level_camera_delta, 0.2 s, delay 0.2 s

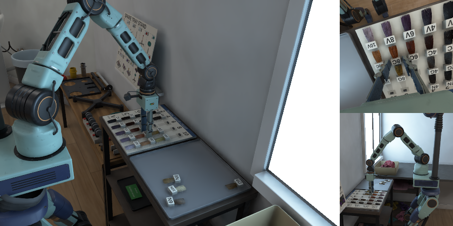R -65 720 1141, -1 100 0, -47 0 88, 42. Base. Camera 760, 3 48 88, 100 -5 0

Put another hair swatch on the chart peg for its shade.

R507480472500502501500 B500500500
